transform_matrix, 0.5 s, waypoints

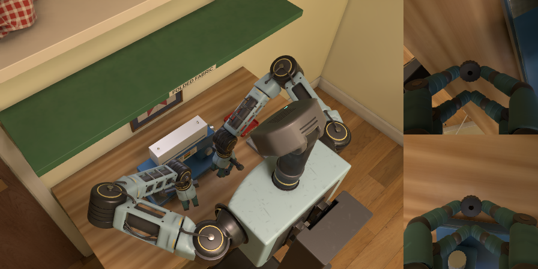R 356 -97 96, 2 -5 -100, -12 99 -6, 21, tips 19 -18 131, 19 20 131, -19 6 127, -19 -7 126. L 333 90 103, -9 -13 -99, 89 -46 -2, 21, tips 19 18 131, 19 -20 131, -19 -6 127, -19 6 126. Base. Camera -141 444 1349, 44 -38 -81, -65 -76 0
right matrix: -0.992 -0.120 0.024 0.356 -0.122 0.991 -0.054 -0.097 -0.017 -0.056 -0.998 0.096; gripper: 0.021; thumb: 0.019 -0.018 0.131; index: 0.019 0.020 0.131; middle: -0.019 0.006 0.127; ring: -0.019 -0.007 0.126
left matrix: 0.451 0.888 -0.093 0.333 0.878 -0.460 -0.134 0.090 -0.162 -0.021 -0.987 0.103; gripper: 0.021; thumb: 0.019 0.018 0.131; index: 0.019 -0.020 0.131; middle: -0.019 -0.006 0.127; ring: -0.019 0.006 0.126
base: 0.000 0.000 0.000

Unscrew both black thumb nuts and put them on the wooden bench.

right matrix: -0.979 0.202 0.015 0.358 0.201 0.978 -0.058 -0.102 -0.026 -0.054 -0.998 0.023; gripper: 0.007; thumb: 0.019 -0.006 0.127; index: 0.019 -0.001 0.123; middle: -0.019 0.000 0.124; ring: -0.019 -0.002 0.124
left matrix: 0.722 0.680 -0.124 0.327 0.674 -0.733 -0.093 0.090 -0.154 -0.017 -0.988 0.026; gripper: 0.007; thumb: 0.019 0.005 0.126; index: 0.020 0.001 0.123; middle: -0.019 -0.001 0.124; ring: -0.019 0.002 0.124
